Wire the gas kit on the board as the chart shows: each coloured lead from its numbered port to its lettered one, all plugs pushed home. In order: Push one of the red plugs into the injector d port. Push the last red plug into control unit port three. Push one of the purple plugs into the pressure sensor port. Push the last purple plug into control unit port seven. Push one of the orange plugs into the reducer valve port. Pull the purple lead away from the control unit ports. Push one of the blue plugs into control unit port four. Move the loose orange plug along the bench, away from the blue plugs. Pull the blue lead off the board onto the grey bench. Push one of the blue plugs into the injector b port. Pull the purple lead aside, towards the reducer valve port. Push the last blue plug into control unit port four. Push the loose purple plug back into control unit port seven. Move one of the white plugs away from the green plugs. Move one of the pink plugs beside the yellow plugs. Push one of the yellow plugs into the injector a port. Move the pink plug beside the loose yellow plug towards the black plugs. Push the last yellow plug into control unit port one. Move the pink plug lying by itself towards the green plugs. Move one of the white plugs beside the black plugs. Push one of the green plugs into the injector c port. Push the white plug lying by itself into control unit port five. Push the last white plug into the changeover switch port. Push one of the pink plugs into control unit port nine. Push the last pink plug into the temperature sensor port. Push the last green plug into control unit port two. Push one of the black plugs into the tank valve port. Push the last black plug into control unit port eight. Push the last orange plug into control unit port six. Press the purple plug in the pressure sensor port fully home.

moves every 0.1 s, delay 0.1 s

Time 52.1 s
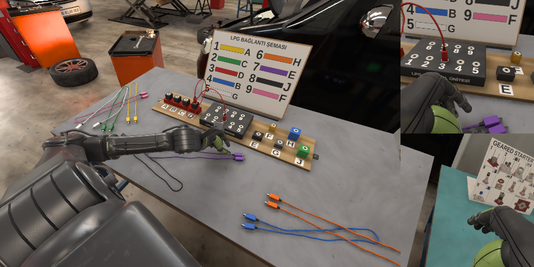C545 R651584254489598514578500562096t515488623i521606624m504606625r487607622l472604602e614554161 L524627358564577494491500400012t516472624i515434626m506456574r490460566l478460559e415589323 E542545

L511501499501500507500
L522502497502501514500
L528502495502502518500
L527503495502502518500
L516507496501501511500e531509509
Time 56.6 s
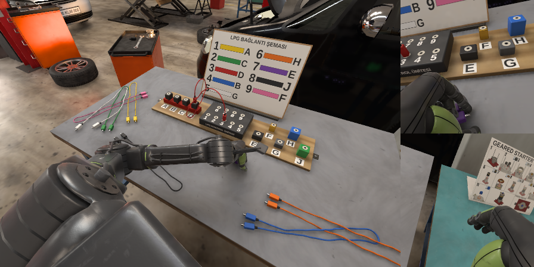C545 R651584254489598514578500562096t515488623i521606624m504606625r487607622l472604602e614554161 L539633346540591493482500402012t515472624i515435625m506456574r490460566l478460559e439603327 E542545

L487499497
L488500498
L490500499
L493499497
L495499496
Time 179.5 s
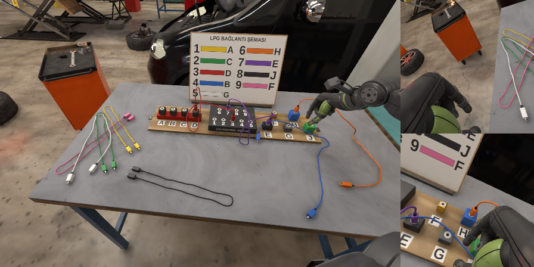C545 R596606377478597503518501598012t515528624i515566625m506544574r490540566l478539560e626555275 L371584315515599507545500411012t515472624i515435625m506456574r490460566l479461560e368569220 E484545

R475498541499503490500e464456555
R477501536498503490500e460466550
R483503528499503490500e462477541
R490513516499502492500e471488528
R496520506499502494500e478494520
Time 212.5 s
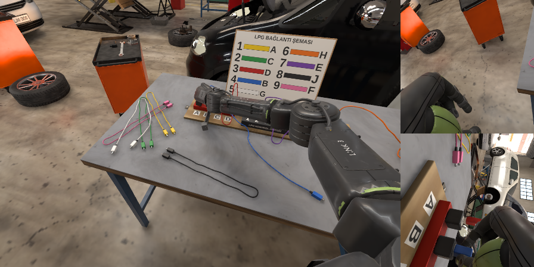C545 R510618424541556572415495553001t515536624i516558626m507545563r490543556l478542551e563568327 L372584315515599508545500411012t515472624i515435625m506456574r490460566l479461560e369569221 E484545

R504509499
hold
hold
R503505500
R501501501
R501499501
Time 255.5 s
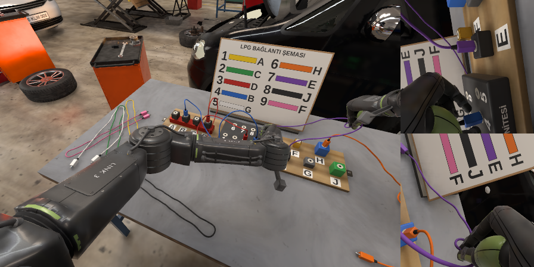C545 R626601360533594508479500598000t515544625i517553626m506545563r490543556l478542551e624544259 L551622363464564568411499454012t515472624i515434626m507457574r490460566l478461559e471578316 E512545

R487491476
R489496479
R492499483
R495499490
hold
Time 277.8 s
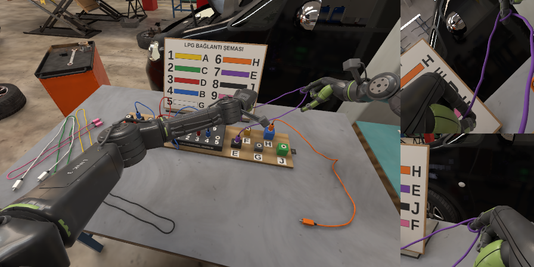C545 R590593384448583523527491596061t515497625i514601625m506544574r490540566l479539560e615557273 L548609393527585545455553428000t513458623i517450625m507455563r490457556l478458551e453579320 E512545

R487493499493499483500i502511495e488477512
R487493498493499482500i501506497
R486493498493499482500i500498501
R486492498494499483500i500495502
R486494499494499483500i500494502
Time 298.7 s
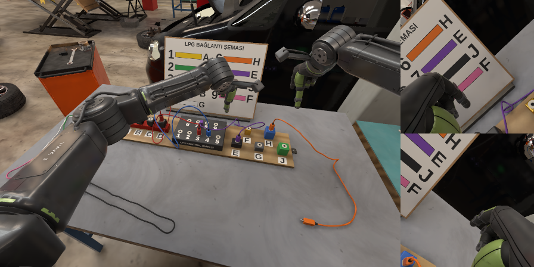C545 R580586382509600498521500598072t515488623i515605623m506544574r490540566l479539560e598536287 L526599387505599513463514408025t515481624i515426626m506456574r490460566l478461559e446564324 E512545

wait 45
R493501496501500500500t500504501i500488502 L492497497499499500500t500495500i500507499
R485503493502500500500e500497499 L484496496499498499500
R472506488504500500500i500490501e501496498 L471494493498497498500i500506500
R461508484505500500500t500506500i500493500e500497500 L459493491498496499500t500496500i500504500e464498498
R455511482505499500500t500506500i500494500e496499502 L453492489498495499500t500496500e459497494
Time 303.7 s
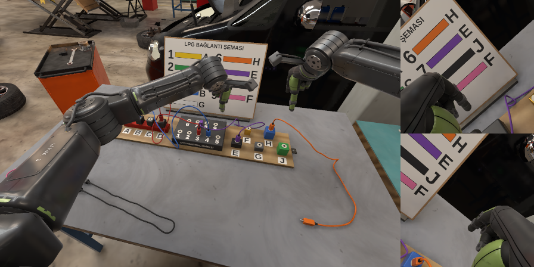C545 R573588380508600502521497598062t515492624i515594625m506544574r490540566l479539560e598535286 L519598386506599512466513407017t515477624i515432625m507456574r490460566l478461559e439565323 E512545

R453511482505499500500t500505500i500493500 L452491489497496498500t500496500e458498491
R454512482505500501500t500505500i500493500 L452492489497496498500t500495499i500507499e460498489
R454512482505500501500t500506500i500494500 L452491489497495498500t499500500i500501500
R455512481505500500500t500506500i500494500 L452491489497495499500t499500500
R454512481505500500500t500506500i500494500 L452491489497496499500
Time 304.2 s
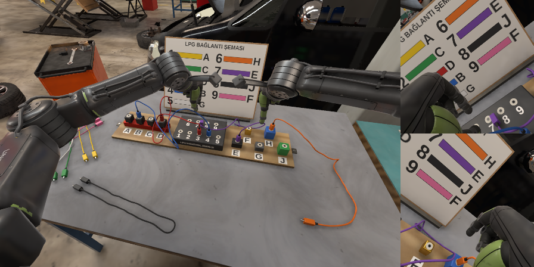C545 R549595371508599512520487597048t515501624i515584625m506544574r490540566l479539560e595534289 L494594380508599508474510404009t515471624i515438625m507456574r490460566l478461559e416563318 E512545

R454512481505499501500t500506500i500495500 L452492488497496498500
R454512482505499501500t500505500i500495500e474506514 L453491488497496498500
R455512482505500501500t500505500i500495500e471506514 L453491489497496499500
R459512483505500500500t500505500e471509513 L453491489498495499500
R469515488505500500500t500505500i500496500e474513511 L453491489498495498500
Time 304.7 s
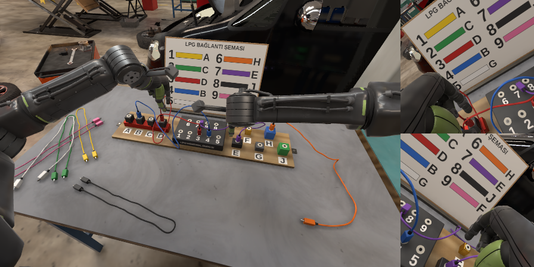C545 R524602362507597521520478595036t515509624i515576625m506544574r490540566l479539560e583538296 L468590375511599504482506402011t515472624i516435625m506456574r490460566l478461559e397561306 E512545

R480519495505500501500t500505500i499496500e481515508 L453491488497496498500
R492524503505500501500t500505500i499496500e487519506 L453491488497496498500
R500526507t500505500i500496500e493521504 L454491489498496498500
R503521507502500500500t500505500i500496500e496515502 L456491489498496498500
R502514504t500505500i500496500 L458492490498496498500
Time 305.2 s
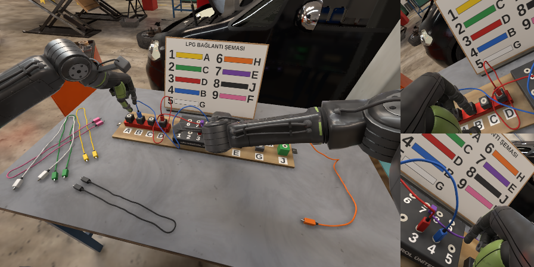C545 R515613362507595529520470593026t515516624i515570625m507544574r490540566l479539560e574546300 L443586369515599501491503400011t515472624i516435625m506456574r490460566l478461559e382557290 E512545

R501506501t500505500i500496500 L468493492498496499500
R501500500t500504500i500496500 L480494494499497499500
Rt500504500i500496500 L492497497
Rt500504500i500496500
Rt500505500i501495500
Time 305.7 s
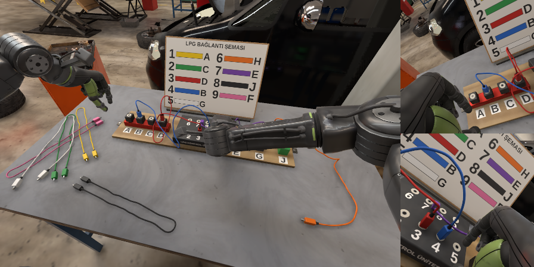C545 R515617363507595530520469593016t515523624i515564625m507544574r490540566l479539560e574548300 L428583366517598500497500400011t515472624i516435625m506456574r490460566l478461559e376554280 E512545

Rt500505500i501495500
Rt500505500i501495500 L500499498
Rt500505500i500496500
Rt500504500
R502499499t500505500
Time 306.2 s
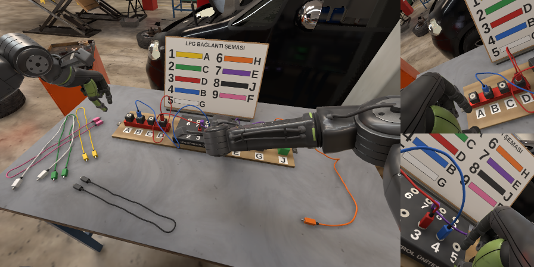C545 R515617363507595530520469593006t515530624i516557625m507544574r490540566l479539560e573548300 L427583366517599500497500400011t515472624i516435625m506456574r490460566l478461559e376554280 E512545

Rt500505500
Rt500505500
Rt500502499i501497499
Rt500507497i501491497m500500498r500500498l500500498
R501501499t500503499i501497499m499500500r500500499l500500499
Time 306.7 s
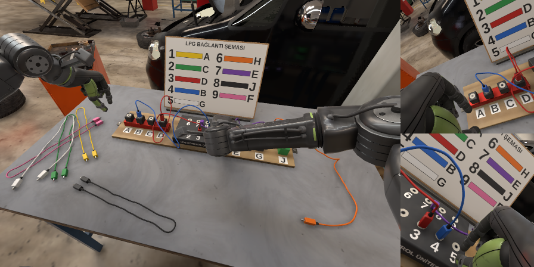C545 R515617363507595530520469593000t515536624i516556625m507544574r490540566l479539560e574548300 L427583366517599500497500400011t515472624i516435625m506456574r490460566l478461559e376554280 E512545

R501507500t500508498i501494498m500500498r500500498l500500498
R501511500t501507498i501495498m500500497r500500497l501501497
R501512501t501512496i502489495
R502509505t501504499i501496499m500500497r500500497
R503504511t500499500i500501500m500500497r500500497l500500498
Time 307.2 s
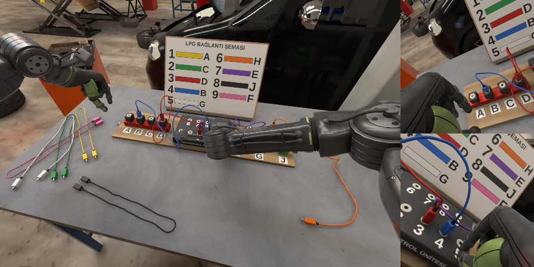C545 R515621364507595530520469593000t515541623i517551624m506544571r490540562l479540556e573551300 L427583366517599500497500400011t515472624i516435625m506456574r490460566l478461559e376554280 E512545

R503500515m500500497l500500498e495501501
R503499516t500497501i499505501m500500505r500501504l500500503e494500501
R503500516t500498502i499503502m500500503r500501504l500501504e494502501
R503500516t500498502i499503501r500501504l500499505e494503501
R503501517m500500502r500500502e493504501
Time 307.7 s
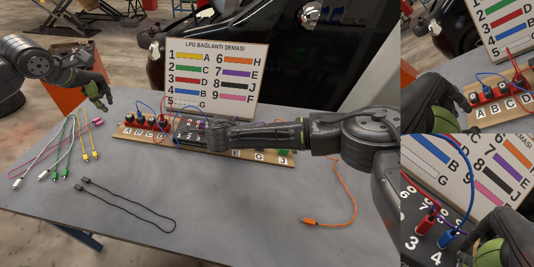C545 R516623372507595530520469593000t515539623i516556625m506544572r490541563l479540557e571553301 L428584366517599500497500400011t515472624i516435625m506456574r490460566l478461559e376554280 E512545

R503501519t500497501l500499501e490506502
R502501519r500499501e490504501
R502501519t500497501m500500501
R501501518t500497501
R500501517e489515501
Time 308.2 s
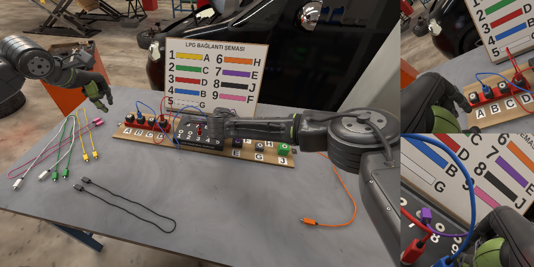C545 R517623383507595530520469593000t515539624i516556625m506544574r490540566l478539559e566555302 L428584366517599500497500400011t515472624i516435625m506456574r490460566l478461559e376555280 E512545

R500502516e490519500
R500502516t500497500e489519499
R500502510e492515499
R501502499e500510499
R503495491e509505499
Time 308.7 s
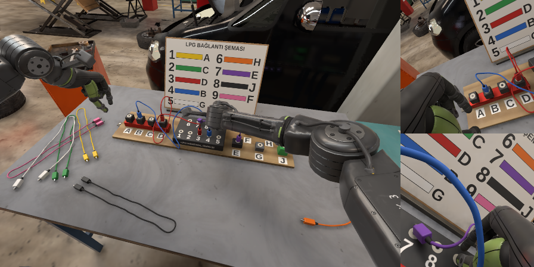C545 R517623391507595530520469593000t514537624i516556625m506544574r490540566l478539559e562562302 L428584366517599500497500400011t515472624i516435625m506456574r490460566l478461559e376554280 E512545

R504482487e516497498
R507469485t501500500e519487499
R511461484t500502500e524479497
R510468487e517483498
R505484493e508491498
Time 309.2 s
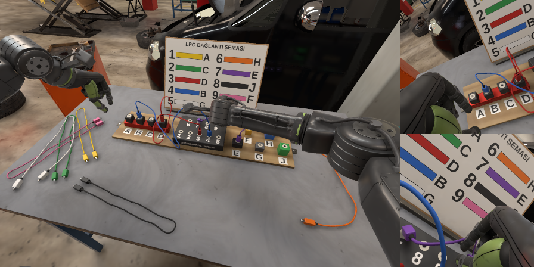C545 R520612385507595531520469593000t515536625i516556625m506544574r490540566l478539559e572557300 L428583366517599500497500400011t515472624i516435625m506456574r490460566l478461559e376554280 E512545

hold
hold
hold
R501499498
hold
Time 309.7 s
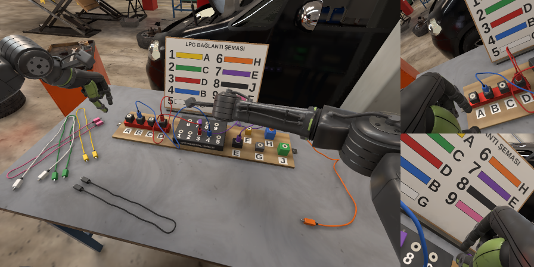C545 R521608384507595530520469593000t515537625i516556625m506544574r490540566l478539559e574555300 L427584366517599500497500400011t515472624i516435625m506456574r490460566l478461559e376554280 E512545

R502499498
hold
hold
hold
R507497495499500501500t500491500i499509500 L506499501500504501500
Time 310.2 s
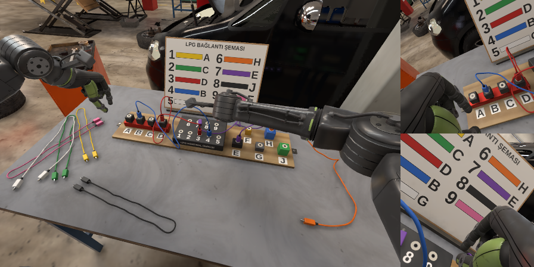C545 R521608384507595530520469593000t515537625i516556625m506544574r490540566l478539559e574555300 L427584366517599500497500400011t515472624i516435625m506456574r490460566l478461559e376554280 E512545

R515495490498501502500 L513500503500508502500
R527492484498502502500 L523502506500513504500
R537490479497502502500e536491487 L531504509501517505500
R543489476497502503500e543489482 L536504511502518505500
R544488474497501503500e542490478 L537504511502518505500e510503516
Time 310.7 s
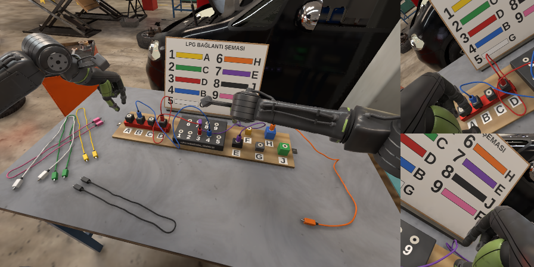C545 R534605376504596526523473593011t515529625i515565625m506544574r490540566l478539559e586553296 L438585369511599497475500403011t515472624i516435625m506456574r490460566l478461559e380556287 E512545

R544488473497501503500e541491475 L537504511502518504500e521504527
R544488473496502503500e539493472 L536504511501518504500
R544488474496502503500e535493471 L536505511502518504500
R544489474496502503500e536493466 L537505511503518504500
R544489473497502503500e532495465 L537505511503518504500
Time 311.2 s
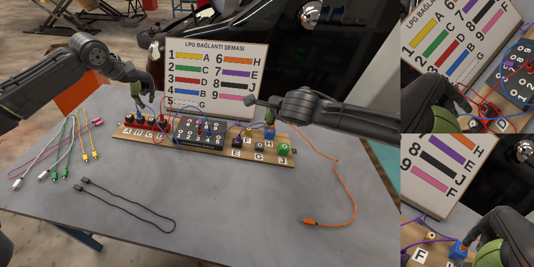C545 R557599362499598521528480594011t515529625i515565625m506544574r490540566l478539559e608549281 L457589376502600498444500417011t515472624i516435625m506456574r490460566l478461559e391559302 E512545

R545488473497502503500e530494462 L537504511504519504500
R544489474496501503500 L536505510504518503500
R544488474497501503500 L536505510504518503500
R544488474497502503500 L535505510504518503500
R544489473497502503500 L536505510504518502500
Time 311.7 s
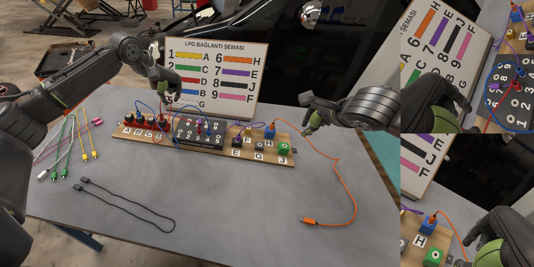C545 R580593348494599516532487594011t515529625i515565625m506544574r490540566l478539559e624546260 L476591383496600505419499442011t515472624i516435625m506456574r490460566l478461559e406561313 E512545

R544488474497502503500 L535505511505518502500
R543488474497501503500e511499462 L534505510505518502500
R543488474497501503500e509497461 L532507509505518502500
R543489474497502503500 L528511508505518501500
R541489475497502503500 L518519503505519501500
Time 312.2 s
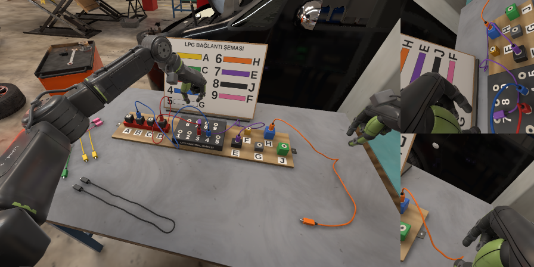C545 R604588334489599511535494593011t515529625i515565625m506544574r490540566l478539559e632546237 L495596389495599515404499473011t515472624i516435625m506456574r490460566l478461559e424562321 E512545

R538489477497501503500 L508525498505518500500
R527491482497501503500 L500529496504514500500
R516493489 L497529495503510500500
R507497495 L497523496502506500500
R502499498 L498515497
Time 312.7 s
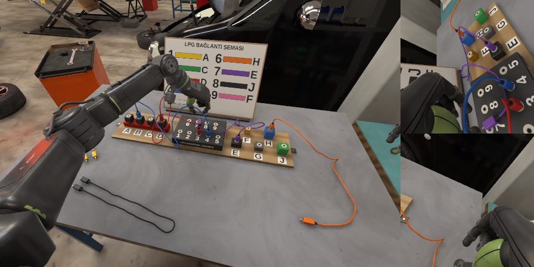C545 R620584325484598507537500593011t515529625i515565625m506544574r490540566l478539559e633548224 L498610389499597523400499499011t515472624i516435625m506456574r490460566l478461559e430569322 E512545

L499507498
hold
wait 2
R498498499
hold
R497498500
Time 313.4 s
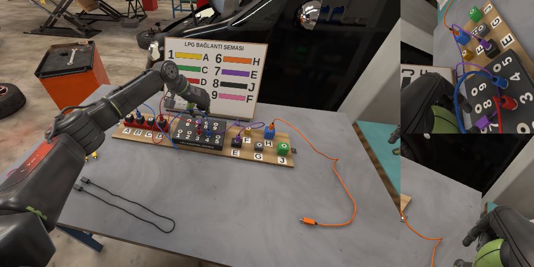C545 R620584325484599507537500593011t515529625i515565625m506544574r490540566l478539559e633548224 L498613389499597523400499500011t515472624i516435625m506456574r490460566l478461559e430571321 E512545

R496498500
hold
hold
hold
L499506500
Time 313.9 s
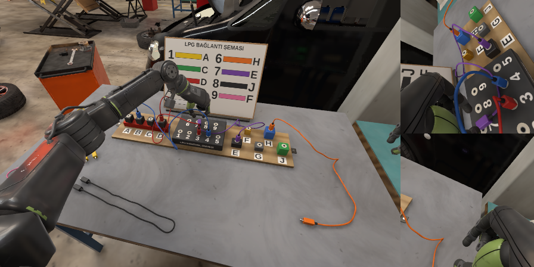C545 R619584325484599507537500593011t515529625i515565625m506544574r490540566l478539559e633548224 L498613389499597523400499500011t515472624i516435625m506456574r490460566l478461559e430571321 E512545

L499512501500499500500
L498514501
L498513502e503502500
L499511502
L499508501
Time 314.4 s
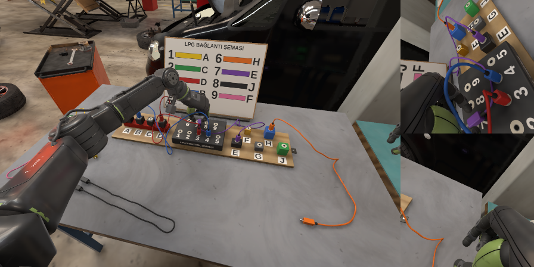C545 R619584325484599507537500593011t515529625i515565625m506544574r490540566l478539559e633548224 L498620390499597523400499499011t515472624i516435625m506456574r490460566l478461559e431573321 E512545

L499506500
L499503500
L499501500
hold
hold
Lt500495500i500504500
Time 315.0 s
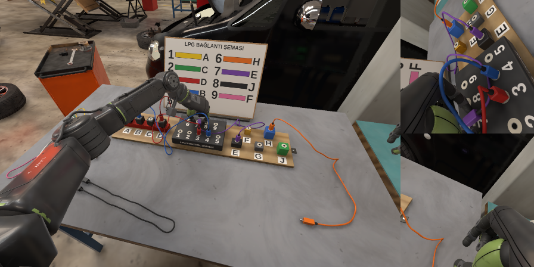C545 R619584325484599507537500593011t515529625i515565625m506544574r490540566l478539559e633548224 L498622390499597523400499499011t515472624i516435625m506456574r490460566l478461559e432574321 E512545

hold
Li500505500
Lt500496500i500505500
Lt500496500i500505500
Li501506500
